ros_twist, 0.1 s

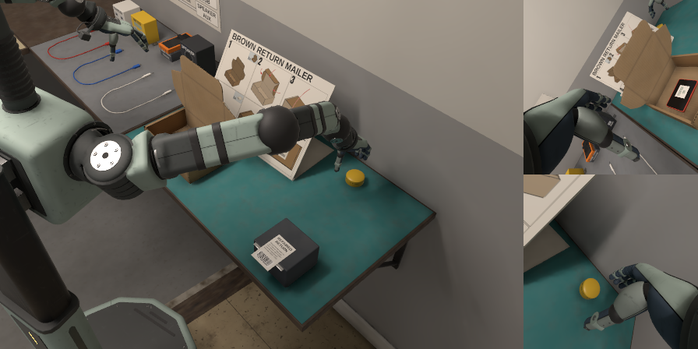R 600 -472 974, -1 0 -100, 96 -27 -1, 76, tips 13 -5 105, 17 83 105, 3 84 105, -11 84 102. L 493 192 1139, 8 -5 -100, -82 56 -10, 81, tips 13 10 103, 18 -89 104, 3 -89 105, -11 -90 102. Base. Camera -312 -770 1868, 59 37 -72, 54 -84 1

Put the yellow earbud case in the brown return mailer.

right_twist: {linear: {x: 0.073, y: -0.027, z: -0.148}, angular: {x: 0.00, y: 0.00, z: 0.00}}
right_gripper: {position: 0.076}
right_thumb: {thumb_x: 0.000, thumb_y: 0.000, thumb_z: 0.000}
right_index: {index_x: 0.000, index_y: 0.000, index_z: 0.000}
right_middle: {middle_x: 0.000, middle_y: 0.000, middle_z: 0.000}
right_ring: {ring_x: 0.000, ring_y: 0.000, ring_z: 0.000}
left_twist: {linear: {x: 0.000, y: 0.000, z: 0.000}, angular: {x: 0.00, y: 0.00, z: 0.00}}
left_gripper: {position: 0.081}
left_thumb: {thumb_x: 0.000, thumb_y: 0.000, thumb_z: 0.000}
left_index: {index_x: 0.000, index_y: 0.000, index_z: 0.000}
left_middle: {middle_x: 0.000, middle_y: 0.000, middle_z: 0.000}
left_ring: {ring_x: 0.000, ring_y: 0.000, ring_z: 0.000}
cmd_vel: {linear: {x: 0.000, y: 0.000}, angular: {z: 0.00}}
